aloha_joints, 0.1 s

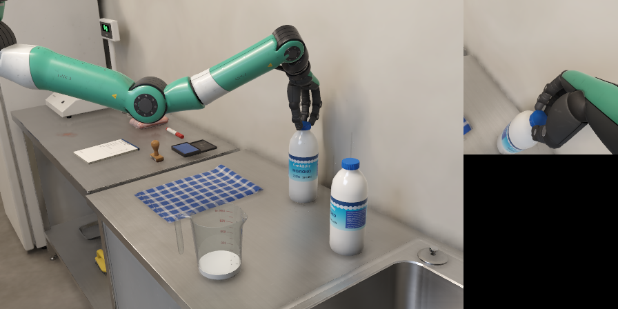R joints 35 63 53 30 -92 -48, 793 -358 1151, 0 0 -100, 93 36 0, 30, tips 22 34 153, 34 84 154, 8 84 154. Camera -92 -1353 1587, 50 78 -37, 83 -56 -5
[0.611, 1.100, 0.920, 0.523, -1.611, -0.843, 0.25, 0.022, 0.034, 0.153, 0.034, 0.084, 0.154, 0.008, 0.084, 0.154]

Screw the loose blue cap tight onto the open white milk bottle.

[0.610, 1.094, 0.914, 0.520, -1.604, -0.847, 0.13, 0.025, 0.063, 0.144, 0.032, 0.069, 0.150, 0.008, 0.068, 0.148]
